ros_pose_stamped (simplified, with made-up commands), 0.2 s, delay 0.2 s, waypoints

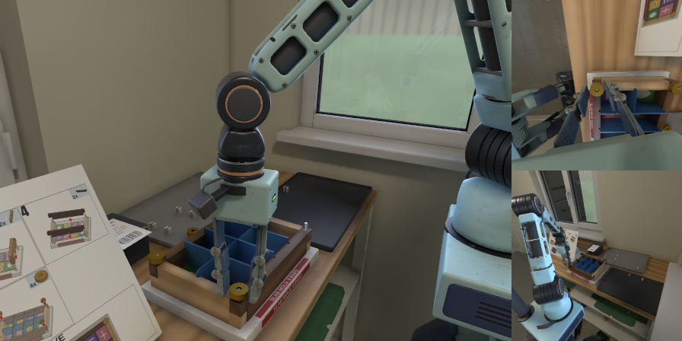R 366 281 884, 0 0 -100, 98 22 0, 38. Base. Camera 128 668 1237, 45 -82 -35, -87 -49 2
pose: {position: {x: 0.3660, y: 0.2811, z: 0.8837}, orientation: {x: 0.624, y: 0.781, z: 0.002, w: 0.001}}
gripper: {position: 0.0377}
base: {forward: 0.0000, left: 0.0000, turn_left: 0.000}

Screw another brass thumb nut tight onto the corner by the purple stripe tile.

pose: {position: {x: 0.3663, y: 0.2808, z: 0.8846}, orientation: {x: 0.216, y: 0.976, z: 0.002, w: 0.001}}
gripper: {position: 0.0369}
base: {forward: 0.0003, left: -0.0006, turn_left: -0.001}
